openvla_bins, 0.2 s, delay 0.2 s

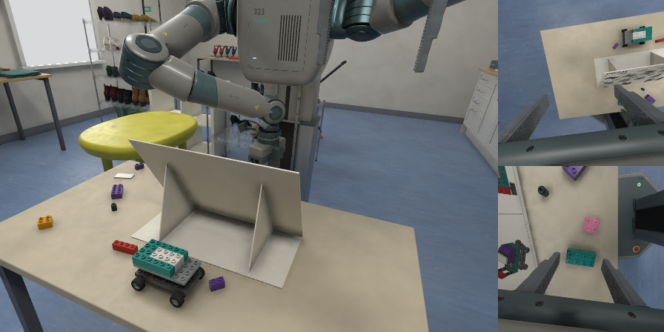R 50 79 912, -3 91 42, 60 -32 73, 82. L 180 -160 439, -3 91 42, -92 -19 34, 128. Base. Camera 1249, 3 -91 -42

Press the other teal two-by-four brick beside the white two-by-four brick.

128 128 128 128 128 128 163 128 128 128 128 128 128 255 128 128 128
